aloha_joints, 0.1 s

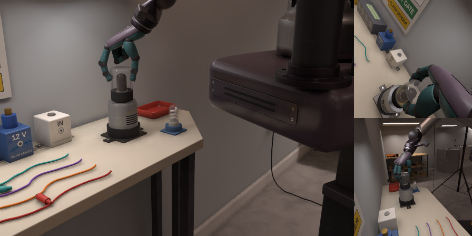R joints 34 60 58 99 -58 21 -4, 575 145 168, 0 -1 -100, 65 76 -1, 47, tips 14 15 124, 25 77 125, 7 79 125, -10 43 56, -22 42 51. Torso joints 772. Camera -376 526 386, 82 -48 -31, -50 -86 0
[0.586, 1.041, 1.008, 1.730, -1.010, 0.367, -0.066, 0.49, 0.014, 0.015, 0.124, 0.025, 0.077, 0.125, 0.007, 0.079, 0.125, -0.010, 0.043, 0.056, -0.022, 0.042, 0.051, 0.772]

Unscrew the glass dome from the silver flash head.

[0.681, 1.320, 1.279, 1.568, -0.913, 0.735, -0.671, 0.34, 0.018, 0.058, 0.110, 0.022, 0.055, 0.120, 0.006, 0.057, 0.119, -0.010, 0.042, 0.056, -0.021, 0.042, 0.051, 0.772]
